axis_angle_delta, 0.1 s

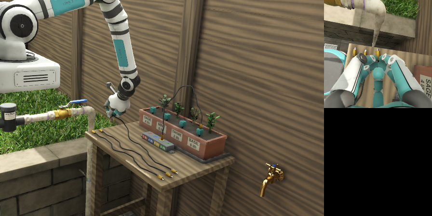R 577 202 891, 5 57 -82, 72 -59 -37, 12, tips 0 -15 147, 15 -3 148, 5 4 141, 13 -17 93, -5 -4 141. Camera -270 -1042 1432, 65 69 -31, 75 -66 10

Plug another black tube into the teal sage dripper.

position: 0.1 0.0 -0.1; rotation: 0.40 0.88 -0.25 0.1; gripper: 1.6; thumb: 0.0 0.3 -0.2; index: -1.0 0.1 -0.5; middle: -1.2 -1.4 -1.5; ring: 0.0 0.0 0.1; little: 1.8 0.8 -1.6
